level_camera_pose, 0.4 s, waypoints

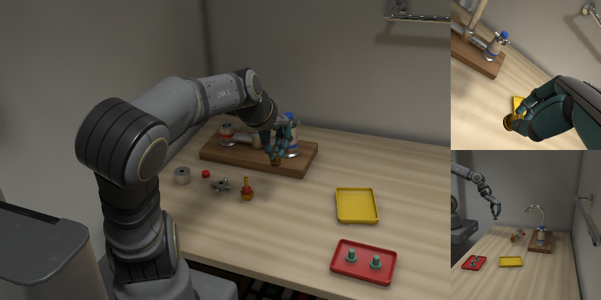R 57 556 843, 0 100 0, 70 1 71, 4, tips 13 30 104, 18 49 105, 3 44 105. Base. Camera 763, -4 54 84, 100 8 0
R514639461500600500570501571004t500500500i500500500m500500500 B500500500

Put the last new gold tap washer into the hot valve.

R488631470500600501568499573000t501510497i500492497m500498499
